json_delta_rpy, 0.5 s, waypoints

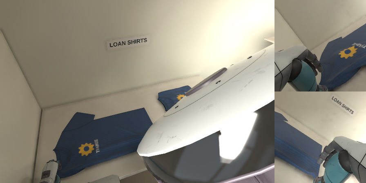R 489 -192 83, 36 0 -93, 93 -1 36, 39, tips 21 28 153, 30 88 155, 6 88 155. L 493 409 85, 35 -1 -94, -94 1 -35, 40, tips 21 -28 153, 30 -89 155, 6 -89 155. Base. Camera -43 155 959, 74 -26 -62, -34 -94 -1

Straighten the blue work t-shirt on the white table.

{"right": {"position": {"x": 12.8, "y": 0.3, "z": 17.9}, "rotation": {"roll": -0.2, "pitch": 2.4, "yaw": 0.0}, "grip": 0.34, "thumb": {"thumb_x": 0.1, "thumb_y": -1.3, "thumb_z": 0.0}, "index": {"index_x": 0.0, "index_y": 2.0, "index_z": 0.0}, "middle": {"middle_x": 0.0, "middle_y": 2.3, "middle_z": 0.0}}, "left": {"position": {"x": 12.1, "y": -0.8, "z": 16.5}, "rotation": {"roll": 0.2, "pitch": 2.3, "yaw": 0.0}, "thumb": {"thumb_x": 0.0, "thumb_y": 1.1, "thumb_z": 0.0}, "index": {"index_x": -1.0, "index_y": -1.0, "index_z": 0.0}, "middle": {"middle_x": 0.0, "middle_y": -2.0, "middle_z": 0.0}}}
